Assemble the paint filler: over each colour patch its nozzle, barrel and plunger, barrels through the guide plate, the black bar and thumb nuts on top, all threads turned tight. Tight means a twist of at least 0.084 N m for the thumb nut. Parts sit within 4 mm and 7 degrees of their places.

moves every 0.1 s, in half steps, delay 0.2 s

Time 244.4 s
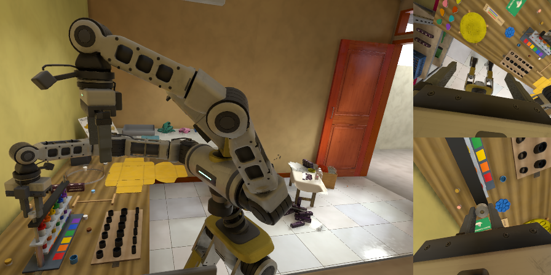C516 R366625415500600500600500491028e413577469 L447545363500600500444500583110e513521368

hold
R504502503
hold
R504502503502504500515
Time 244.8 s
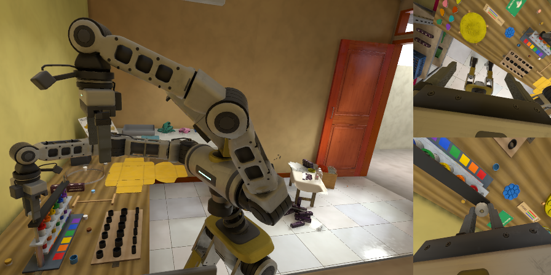C516 R366625414500600499590500457027e413578469 L447545363500600500444500583110e513521368

hold
hold
hold
R500498500
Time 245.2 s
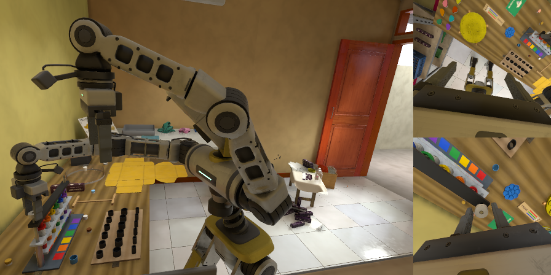C516 R366626415499600500589500455042e413578470 L447545363500600500444500583110e513521368

R500492500
R500486500
R500472498
R500464498500492498500
R500474500500456498500
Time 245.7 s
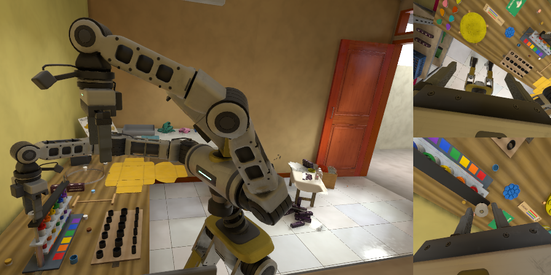C516 R366624415499600500589500455042e413576469 L447545363500600500444500583110e513521368

R500490500500418500500e502492500
R500500500500398500500e502494500
R500500500500394500500
R500500500502396500500
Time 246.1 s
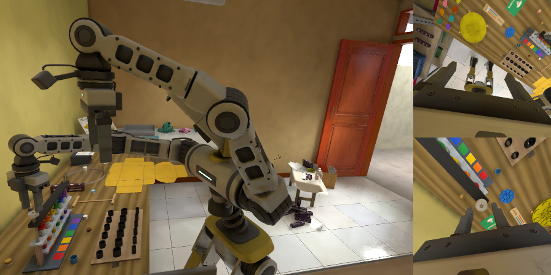C516 R366619415500600499600500495042e414574468 L447545363500600500444500583110e513521368

R500500500502396502500
R500502500500394500500
R500502502500394500500e498494500
R500500500500396500500
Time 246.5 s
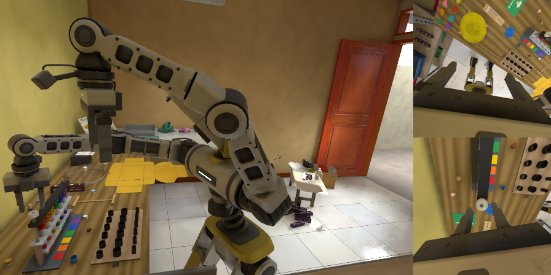C516 R366619415500600500574500567042e414575468 L447545363500600500444500583110e512521368

R500498500500396500500
R500500500500396500500
R499498504502402500500
R501482520502434500500
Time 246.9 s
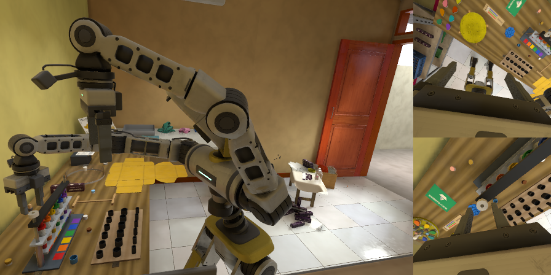C516 R366619415501600500505500600042e414575468 L447545363500600500444500583110e513521368

R503466539500470500500
R502466569500488500500e498480570
R503474593500490500500e499486591
R505482606500482500500
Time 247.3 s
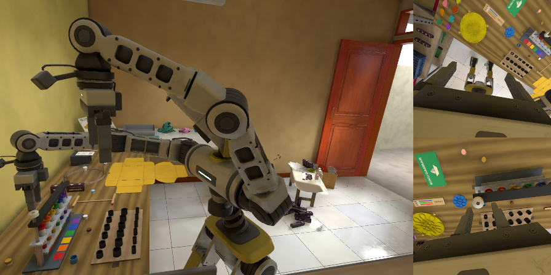C516 R367614421500600500465500594042e413572476 L447545363500600500444500583110e513521368

R505488608500472500500
R505492608500470498500
R505494608500472498500
R505494608500474500500
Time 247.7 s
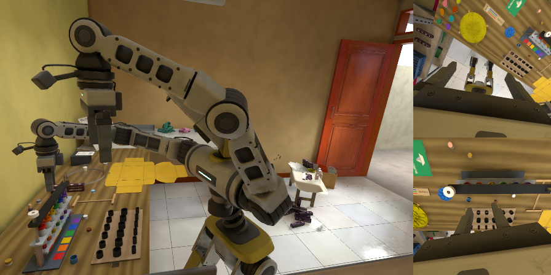C516 R367611443500600500450500587042e415573498 L447545363500600500444500583110e513521368

R505496608500476500500
R505498608502478498500
R503500607502480498500
R503500607500480500500
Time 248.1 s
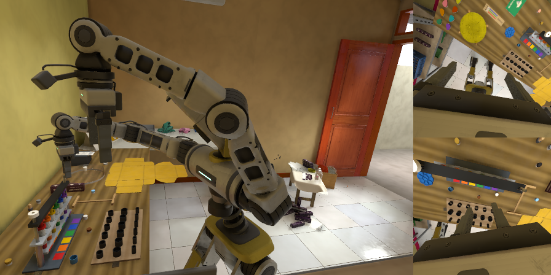C516 R369610467500600500435500576042e421575514 L447545363500600500444500583110e513521368

R505500608500478500500
R505502608502478500500
R505502608502478500500
R505502608500474500500
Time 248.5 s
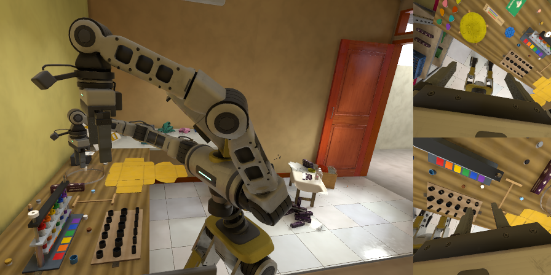C516 R369609491500600500423500564042e429578526 L447545363500600500444500583110e513521368

R503502607500472500500
R503504607502470500500
R505504608502470500500
R505506606500480500500
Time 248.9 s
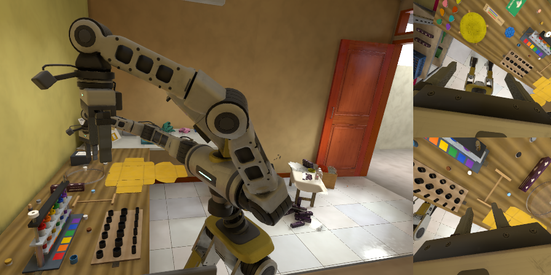C516 R370610514500600500412500548042e436580534 L447545363500600500444500583110e513521368

R504510598
R503514575
R501514551502500500500
R500510526
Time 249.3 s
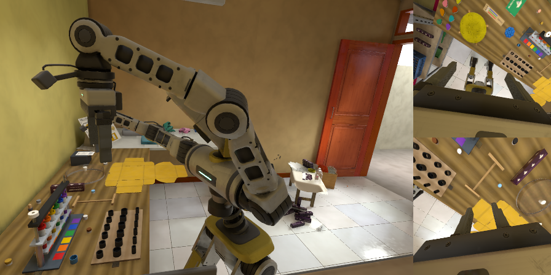C516 R371612536500600499407500538042e439581537 L447545363500600500444500583110e513521368

hold
hold
hold
hold
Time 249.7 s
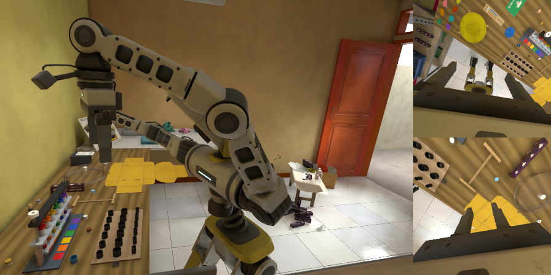C516 R372613541500600500407500538042e440581538 L447545363500600500444500583110e513521368

B496500506
B490500517
B483500531
R500498498 B477499542
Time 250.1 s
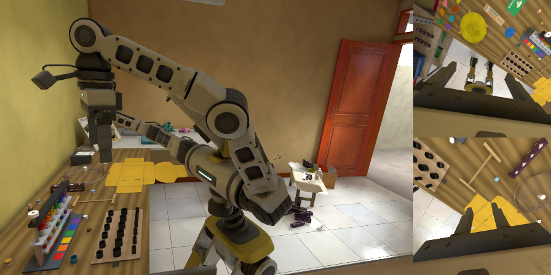C516 R371614539500600500407500537042e439581537 L449545363500600500443500582110e516521369

L502500498 B471498552
R498500498 B466498561
L504498501 B462498568
R501498498 B459498573
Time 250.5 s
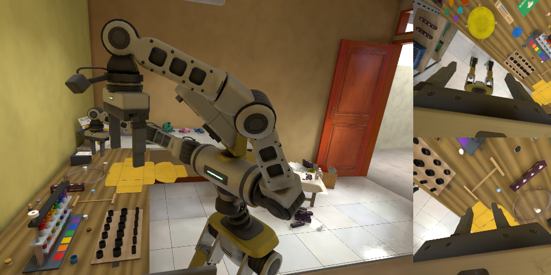C516 R367614523500600500403500524042e435581529 L469545359500600500433500574110e536521375

B458497576
B457497577
B458497575
B460497572
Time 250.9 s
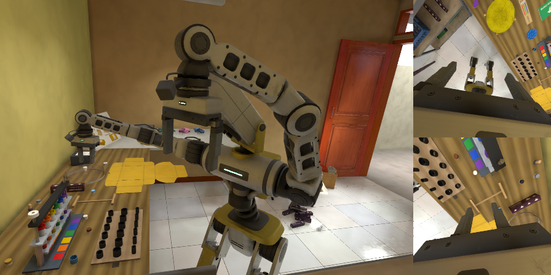C516 R367613497500600500400500501042e431581517 L503545359500600500418500557110e565521390

B463497566
B468498559
B473499550
R500500500 B478499540
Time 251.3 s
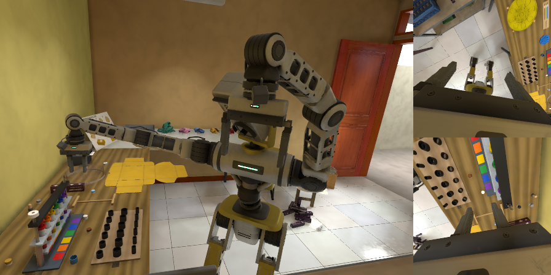C516 R372613473500600500402500480042e430581507 L533545367500600500408500538110e587521409

R499500501 B484499528
L497500500 B492500515
R497502503 L496502498 B497500505
B497500502
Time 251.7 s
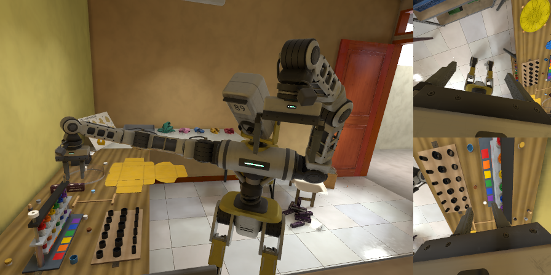C516 R376613461500600500405500470042e430581502 L548545374500600500404500528110e595521419

B492500504
R501500501 L500498503 B486500508
B480500511
B476500514
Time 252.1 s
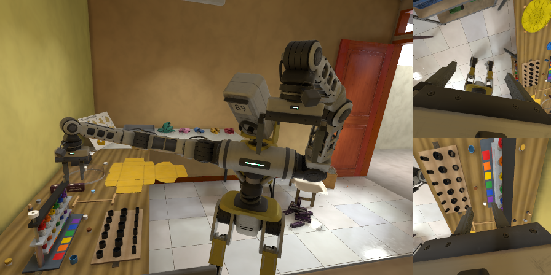C516 R376613461500600500405500469042e431581503 L550545375500600500404500527110e596521423

B471500517
B467499520
B463499522
R500500500 B459499525
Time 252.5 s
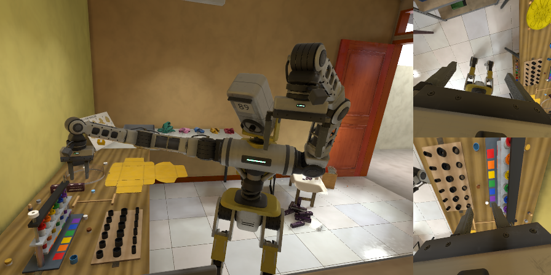C516 R381613464500600500407500464042e433581509 L558545385500600500403500523110e603521436

B454499527
B450499529
L501498502 B447499531
R500500500 B444498534
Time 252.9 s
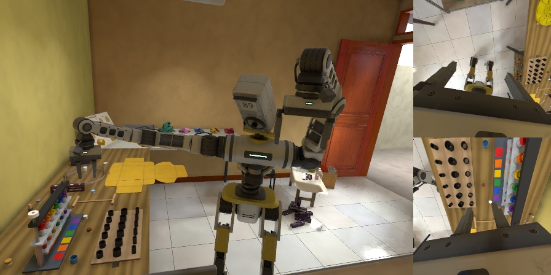C516 R387613468500600500410500457042e437581517 L570545404500600500401500515110e611521459

B441498535
B437498537
B435498538
L501500502 B433497540
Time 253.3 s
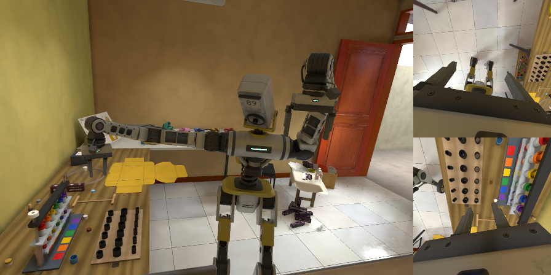C516 R396613474500600500414500448042e440581529 L584545429500600500400500505110e619521489

R500500500 B431497541
B429497542
B427497543
B426497544
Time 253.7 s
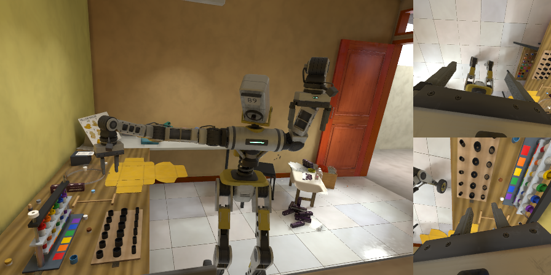C516 R405613483500600500421500438042e442581543 L597545462500600500400500492110e625521526

B426497544
B426497544
B425497544
B425497545
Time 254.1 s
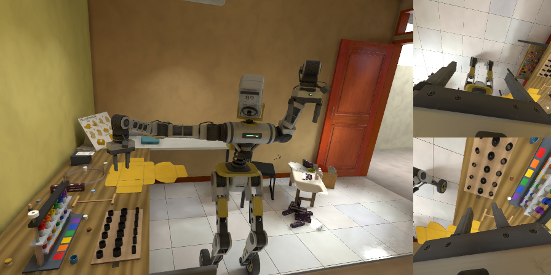C516 R414613494500600500430500428042e442581558 L607545498500600500402500479110e626521566

R500500500 B426497544
B427497543
B428497542
B430497542
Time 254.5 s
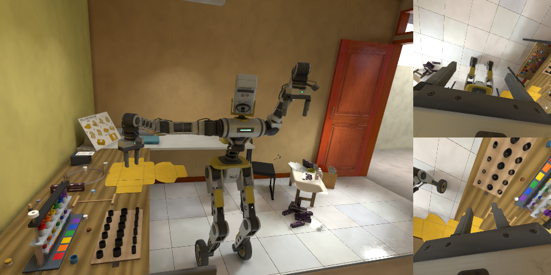C516 R421613506500600500441500420042e440581573 L612545536500600500406500466110e622521606

B432498541
B434498540
B436498538
B438498536
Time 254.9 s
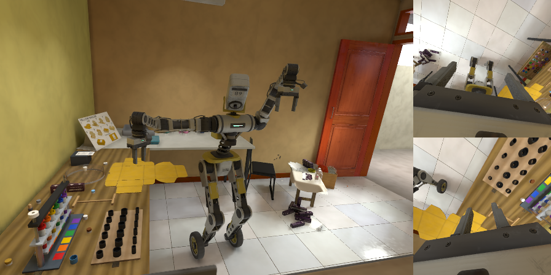C516 R426613518500600500451500413042e437581587 L611545572500600500411500455110e613521642

B441498534
B445498533
B449498531
B453499528
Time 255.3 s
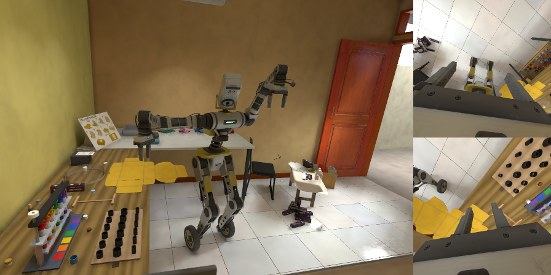C516 R429613529500600500461500408042e432581598 L607545603500600500416500445110e602521671

R498500500 B456499526
B460499523
B465499521
L498500498 B469500518
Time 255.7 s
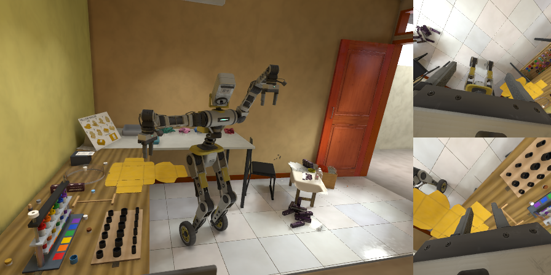C516 R430613537500600500469500405042e428581607 L602545626500600500421500438110e591521693

R500500500 B474500516
B479500513
B483500510
R501502498 B488500507
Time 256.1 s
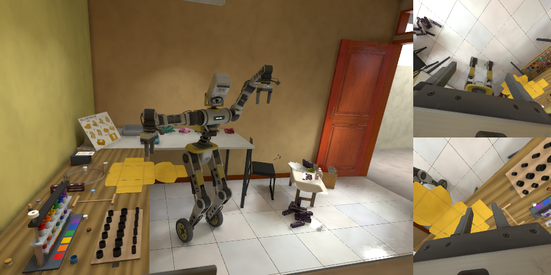C516 R431613543500600500474500403042e425581612 L598545641500600500425500434110e584521705

B493500504
hold
hold
B499500501
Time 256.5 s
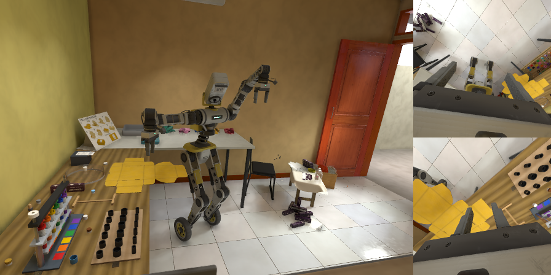C516 R431613545500600500476500403042e424581613 L596545646500600500426500433110e582521709

B497500502
B496500502
B495500502
B495500503
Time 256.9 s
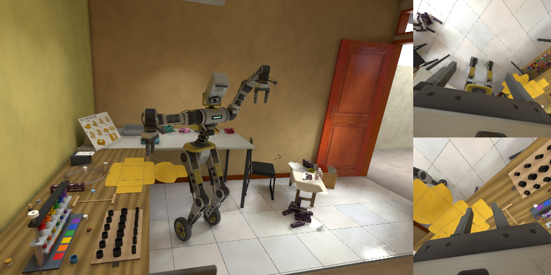C516 R431613545500600500476500403042e424581613 L596545646500600500426500433110e581521710

B494500504
B493500504
B492500504
B492500505
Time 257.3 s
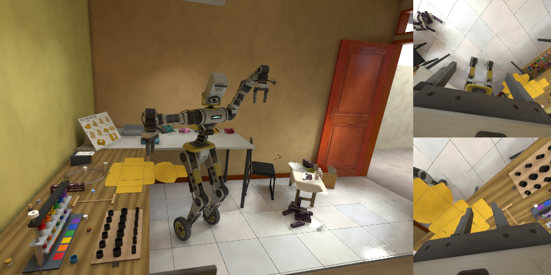C516 R431613546500600500477500403042e424581614 L595545649500600500427500432110e579521713

B492500505
B491500505
B490500506
B490500506
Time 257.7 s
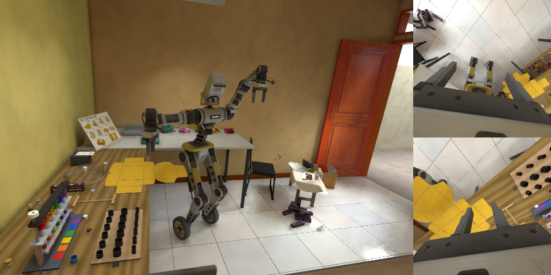C516 R431613548500600500478500402042e423581616 L594545653500600500428500431110e577521716

B490500506
B489500506
B489500507
B489500507
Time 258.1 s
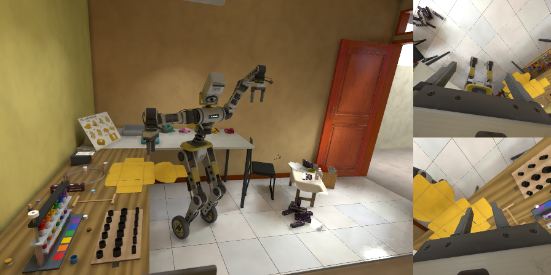C516 R431613550500600500480500402042e421581618 L592545657500600500429500430110e574521721

B489500506
B489500506
B490500506
B490499506
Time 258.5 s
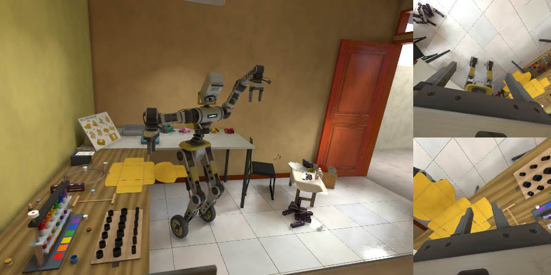C516 R431613552500600500482500402042e420581620 L589545663500600500430500428110e570521726

B490499506
B491500506
B491500505
B492500505
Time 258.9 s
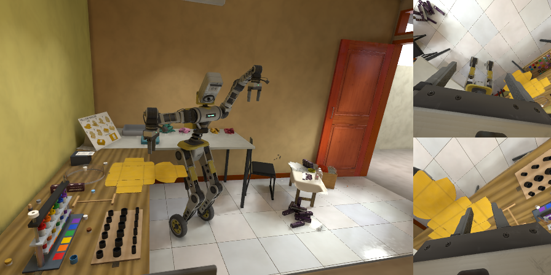C516 R431613553500600500484500401042e419581621 L587545667500600500432500427110e567521730

B492500505
B493500504
B494500503
B495500503
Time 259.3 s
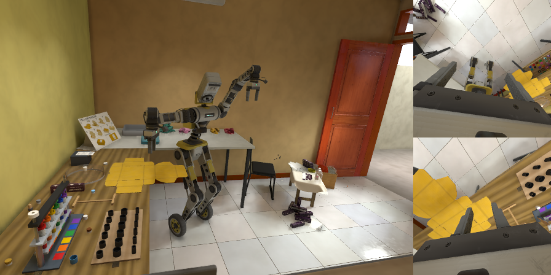C516 R431613555500600500485500401042e418581622 L586545671500600500433500426110e565521734

B495500503
B496500502
B497500502
hold
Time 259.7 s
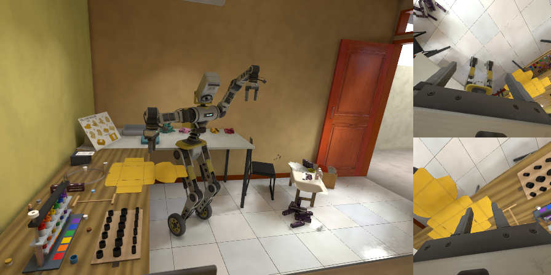C516 R431613556500600500486500401042e417581623 L584545674500600500433500425110e563521736

hold
hold
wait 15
R480492516
R459486535500502500500
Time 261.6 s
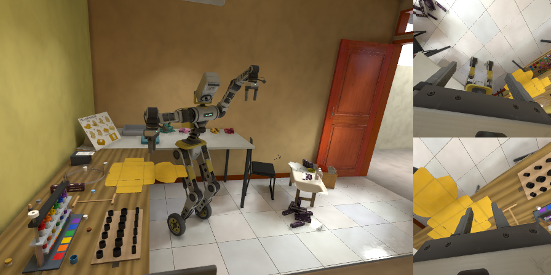C516 R431613556500600500487500401042e417581623 L584545674500600500434500425110e563521736

R436486554
R424490564500504500500
R417494569500510500500
R419496570500516500500e444508568
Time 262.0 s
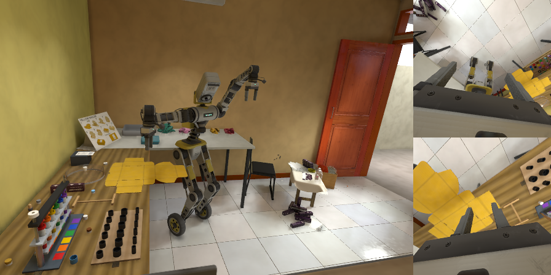C516 R421611565500600500485500401042e407584632 L584545674500600500434500425110e563521736

R419498570503518499500e448496574
R419500570503516499500e452482578 Le499500502
R417500569500514500500e457470582
R417498569500514500500e465462585
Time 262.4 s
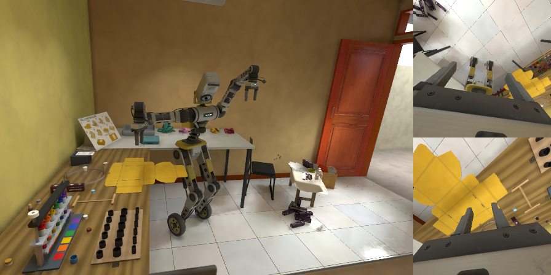C516 R403610580500600500474500403042e396583648 L584545674500600500434500425110e563521736

R419498570500514500500e473454586
R419500570500512500500e481448581
R419500570500512500500e488460575
R417502569500512500500e492480562
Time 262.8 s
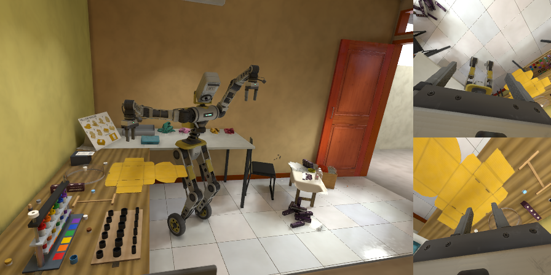C516 R385610595500600500464500407042e389574667 L584545674500600500434500425110e563521736

R418506568500512500500
R418510568500512500500
R419516570502512501500
R421522569502514501500
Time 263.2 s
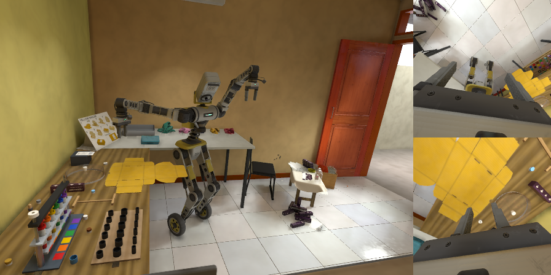C516 R367610610500600499456499410042e388572679 L584545674500600500434500425110e563521736

R422528567500514500500
R423536565500514500500
R426546562500516500500
R430554558500516500500
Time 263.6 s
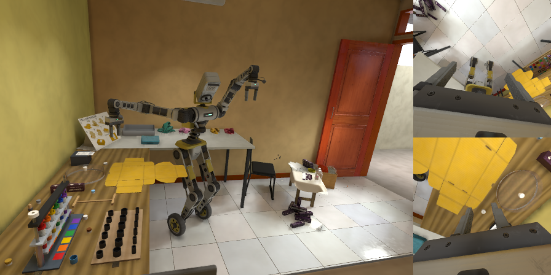C516 R350616625500600500447500415042e388575686 L584545674500600500434500425110e563521736

R435566553502510501500
R441574549
R451584540
R460592533499500502500
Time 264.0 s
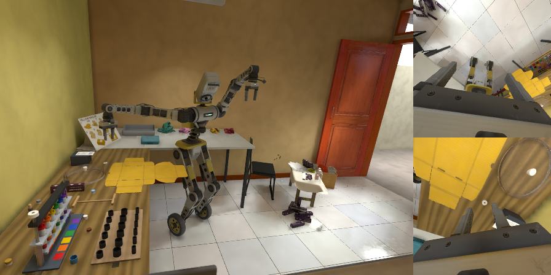C516 R335628638501600500440501420042e387582687 L584545674500600500434500425110e563521736

R470598526
R477600519
R485600511
R491596507
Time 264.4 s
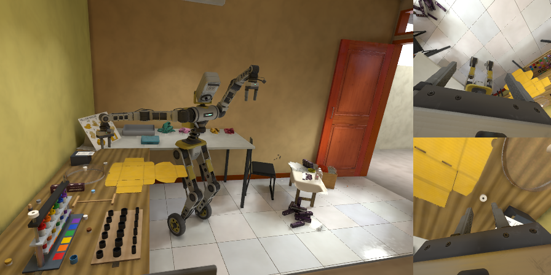C516 R327649645500600500440500420042e388592683 L584545674500600500434500425110e563521736

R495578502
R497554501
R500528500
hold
